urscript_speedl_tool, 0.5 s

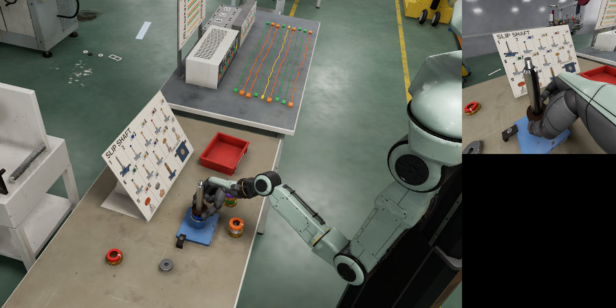R -14 1063 923, -56 76 -31, -48 0 87, 29, tips 19 23 148, 20 89 150, 8 52 85, -13 48 76. Base. Camera 1967, 5 66 75, 100 -8 0

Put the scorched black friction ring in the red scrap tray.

speedl(in_tool([0.100, 0.002, -0.121, 0.00, 0.00, 0.00]), a=5)
rq_move(223)
set_thumb([0.000, 0.005, -0.001])
set_index([0.000, -0.006, -0.002])
set_middle([0.000, 0.000, -0.013])
set_ring([0.000, 0.003, -0.009])
set_base([0.000, 0.000, 0.000])
